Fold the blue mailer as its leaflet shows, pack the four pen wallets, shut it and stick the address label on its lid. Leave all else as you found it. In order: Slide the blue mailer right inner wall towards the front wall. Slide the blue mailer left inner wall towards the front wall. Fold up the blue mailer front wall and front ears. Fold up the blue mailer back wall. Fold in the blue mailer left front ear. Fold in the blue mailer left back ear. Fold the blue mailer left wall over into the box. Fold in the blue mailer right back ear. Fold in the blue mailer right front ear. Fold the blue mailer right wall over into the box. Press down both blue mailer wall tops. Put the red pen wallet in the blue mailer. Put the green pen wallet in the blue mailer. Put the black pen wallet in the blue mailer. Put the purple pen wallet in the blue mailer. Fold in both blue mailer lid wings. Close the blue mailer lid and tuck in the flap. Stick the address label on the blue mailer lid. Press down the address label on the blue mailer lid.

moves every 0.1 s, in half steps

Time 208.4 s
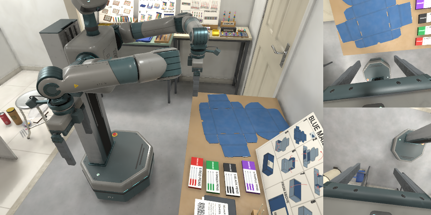C540 R423639366500600500513500599128e498579403 L537649468500600500487500401128e526593552

R498498503 L498498503
B502495499
B508484496
B514470492
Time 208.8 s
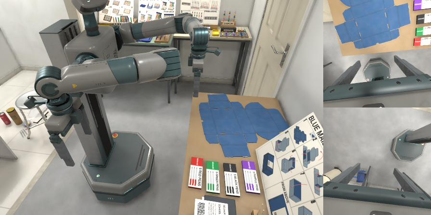C540 R422638365500600500514500599128e498579400 L537649466500600500486500401128e527593549

B519459488
B522453487
B521455487
B517463489
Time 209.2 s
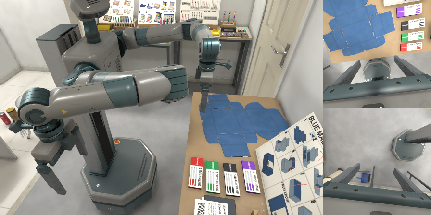C540 R424640339500600501518499598128e500579376 L542650436500600501482501402128e535593524

B511477493
hold
hold
hold
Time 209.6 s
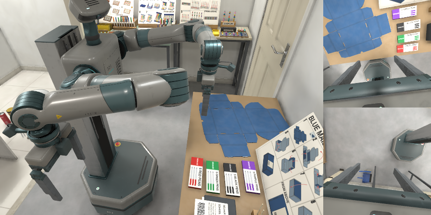C540 R423638338500600500519500598128e500578369 L543649433500600500481500402128e537593517

hold
hold
R499502494
hold
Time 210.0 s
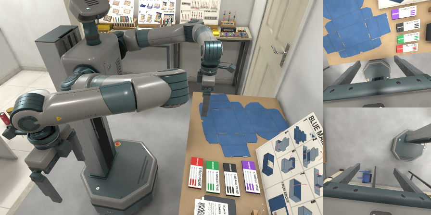C540 R423639336500600500519500598128e500579369 L543650432500600500481500402128e537593516

hold
hold
L499498502
hold
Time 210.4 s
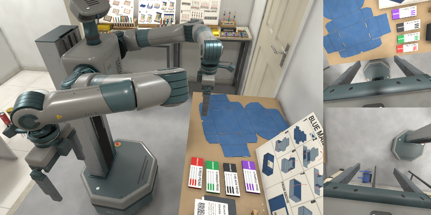C540 R424639336500600500519500598128e500579369 L543649432500600500481500402128e537593517

hold
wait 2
R498498503e505504503 Le501500498
Re506502502 Le501498498
R499500502e507498500 L499500502e503496500
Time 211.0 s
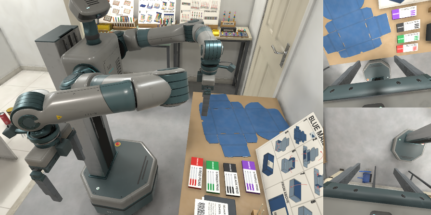C540 R424639336500600500519500598128e500579369 L543649432500600500481500402128e537592516

Re508496499 Le503494500
Re508494499 Le503490500
Re508492496 L498500503e504488501
Re508490496 Le504486501
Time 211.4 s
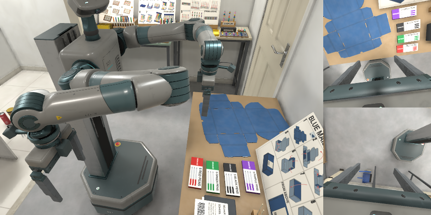C540 R424639336500600500519500598128e501577368 L543650432500600500481500402128e538590517

Re508488496 Le504484501
R498500503e508490496 Le503484500
Re508488496 Le503482500
Re510488497 Le503480500
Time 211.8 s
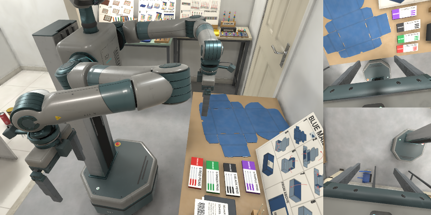C540 R424639336500600500519500598128e502574366 L543650432500600500481500402128e538587517

Re508486499 Le503480500
Re508488499 Le501482498
Re507488497 Le501484498
R498496503e507488497 Le501482498
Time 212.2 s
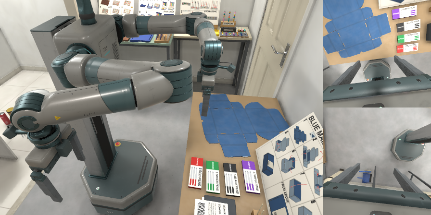C540 R424639336500600500519500598128e502571365 L543650432500600500481500402128e539583517

Re506488499 Le501480498
Re506488502 Le500482497
Re506490502 Le500484497
Re505492503 L499496502e498488496
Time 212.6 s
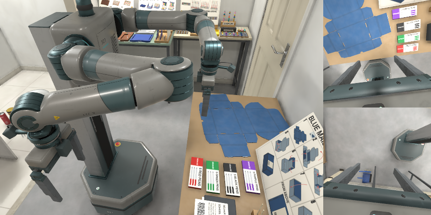C540 R423639336500600500519500598128e503569364 L543650432500600500481500402128e539580517

R499494502e505494503 Le500490497
Re507498505 L498496503e500494497
Le500492497
hold
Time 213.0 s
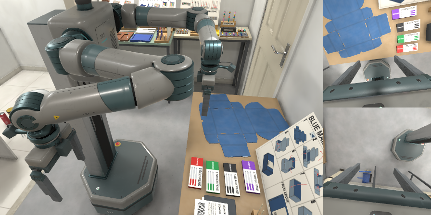C540 R424639336500600500519500598128e503568363 L543649432500600500481500402128e539578517

hold
L499496502
hold
hold
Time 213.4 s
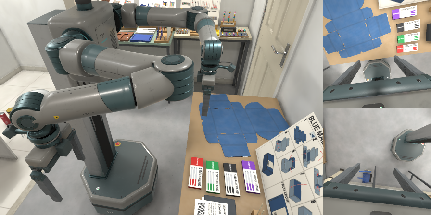C540 R424639336500600500519500598128e503568363 L543650432500600500481500402128e539577517

R491482489494480518500 L517508524493486500500
R484464471491458537493 L535520547486474500494
R481444457490436559500 L552530569480464501500
R482428450492426573485 L554534575480462501495
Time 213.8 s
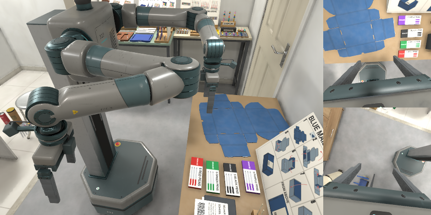C540 R421634332483598495498505600121e508573373 L548652438500600494494494400122e540581528

R485420442495422583500 L555532574480462501500
R488416437499424590490e532624638 L552532569480462501494
R496414440503430596500 L553530567480460501500
R506410443505436599491 L553530570480460501494
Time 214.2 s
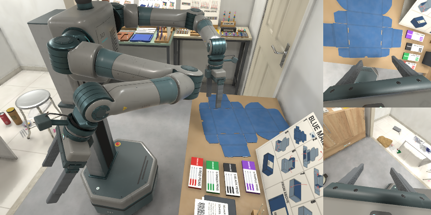C540 R420618321438574473450489586092e514593395 L558659452503598481520481404104e540587546

R517406448509444602500 L557530572480460501500
R528402451509452605490 L557530572478462499494
R537398455508460609500 L556530569478462499500
R546398459507468611490 L556530569480462501494
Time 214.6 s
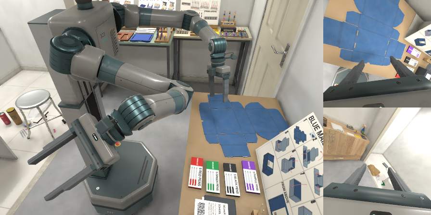C540 R424604313417535457444456571082e509618412 L567664463508595471539470413098e536593563

R559400469504476611500 L556530569480460501500
R574404479502482612491 L558530571481460499495
R590414495497484611500 L557530572481460499500
R605424511496486610490 L558530571480462498494
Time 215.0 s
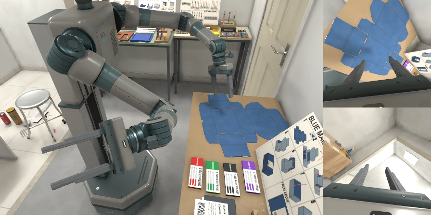C540 R439586310421473445480426564053e493644418 L579670477517591462560460431081e530599576

R616438526495490607500 L557530572478462499500
R625448538493494603490 L557530572478462499494
R632458550490498601500 L558528571480460501500
R637468556486500598491 L559530572481460499494
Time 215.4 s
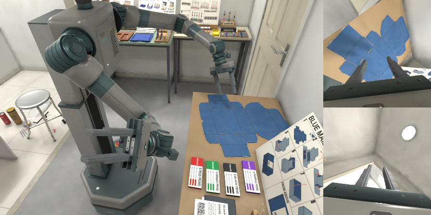C540 R458578316448436444518428567043e471664422 L588675488525587457572453449075e523604587

R640478563482504595500 L559528572481460499500
R641486568475508590490 L558530573481462499494
R641496574467510587500 L558528573478462499500
R641506578462512584491 L558530573478462499494e474522526
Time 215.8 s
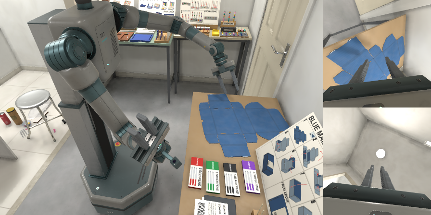C540 R483575328488411455553456573024e448676419 L598681500536581454582449473063e518609593

R640516583458512580500 L558530573478460499500
R638524586453514577492 L555526568481462499494
R635532589447514571500 L537518548488474499500
R633538592442514567495 L519508526
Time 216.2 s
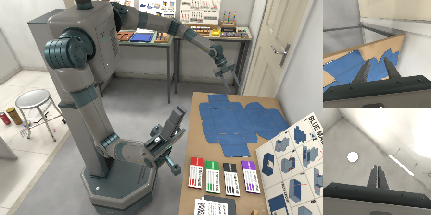C540 R510579345531407482569510572000e430680405 L608686513546576454585447498051e514612597

R630546593439512562500 L505500506498496499500
R626554595435512557500
R622562594430510551500
R619570595428510547500
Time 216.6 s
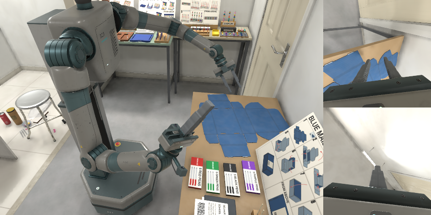C540 R532589361559420512563556554000e420677385 L608686513547576454585447499051e513613597

R613576593424508542500
R609582592422506538500
R603586590416504531500
R598590590414500527500
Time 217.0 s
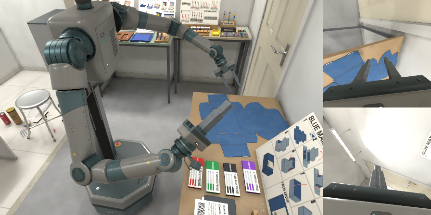C540 R551603378574446541551584518000e420667364 L608686513547576454585447499051e513613597

R595596584412498521500
R588600580411494515500
R582604575410488509500
R578608570409484507500
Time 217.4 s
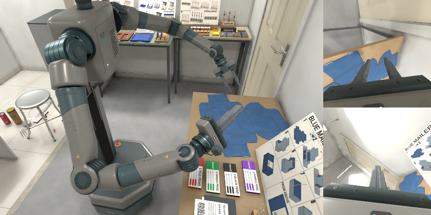C540 R565619391575475561545587480000e431654348 L608686513547576454585447499051e513613597

R571612565407480503500
R566614559406474497500
R561614553406468494500
R560614547408464491500
